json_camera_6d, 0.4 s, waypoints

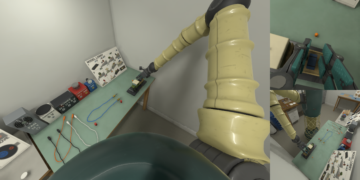R 45 -132 960, -50 27 82, 57 -62 55, 28. Base. Camera 1488, 0 -66 -75
{"arm": {"position": [0.045, -0.132, 0.960], "rotation": [-0.655, -0.740, -0.153, 0.568, -0.616, 0.546], "gripper": 0.028}, "base": [0.000, 0.000, 0.000]}

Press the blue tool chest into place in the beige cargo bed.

{"arm": {"position": [0.030, -0.149, 0.911], "rotation": [-0.651, -0.745, -0.149, 0.575, -0.611, 0.543], "gripper": 0.055}, "base": [0.000, 0.000, 0.000]}
